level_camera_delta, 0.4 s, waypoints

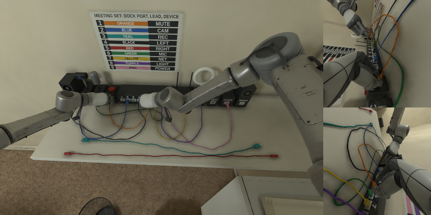R -66 553 535, 3 76 65, -100 0 5, 3, tips 16 38 134, 17 64 136, 7 48 68, -11 47 60. L -303 591 597, 6 71 70, -99 13 -4, 2, tips 16 -38 135, 17 -63 136, 7 -49 68, -11 -47 60. Base. Head 0 47. Camera 635, 0 73 68, 100 0 0

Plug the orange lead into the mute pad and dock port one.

R500501501500500500497t506515495i502484494m500500500r500500500 L497501512501499500498t504466485i507532484m500500500r500500500 B500500500 E500500
